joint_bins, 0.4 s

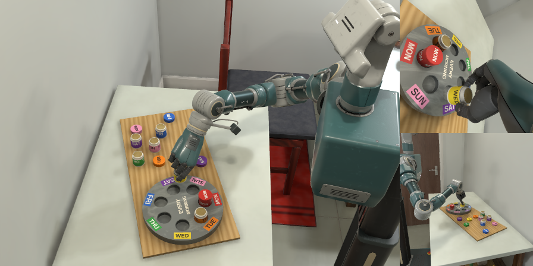R joints 32 41 -43 119 -116 68 131, 463 -34 102, 38 3 -93, -7 100 0, 21, tips 15 21 124, 15 70 125, 6 45 63, -10 43 55, -22 42 51. Torso joints 714. Base. Camera 185 805 1110, 18 -70 -69, -96 -26 1

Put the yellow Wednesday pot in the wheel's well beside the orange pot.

139 92 105 129 111 143 135 14 128 128 128 128 128 128 128 128 128 128 128 128 128 128 128 128 128 128 128
